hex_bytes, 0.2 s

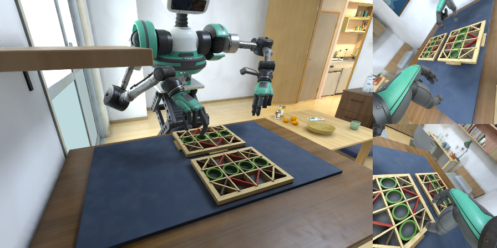R 28 280 597, 6 100 -5, 79 -8 -61, 54, tips 15 13 125, 24 81 125, 6 81 125, -10 40 66, -22 39 60. L 316 283 788, -3 100 -7, 37 8 93, 37, tips 15 -21 124, 24 -73 126, 6 -73 125, -10 -40 66, -21 -39 60. Base. Camera 384, 0 40 92, 100 1 0

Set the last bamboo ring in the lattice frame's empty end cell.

7F480E7F58008008006FE8008008008008008008008008008008008008008008008008008008008008009D4800800800800800800800800800800800800800800800800800800
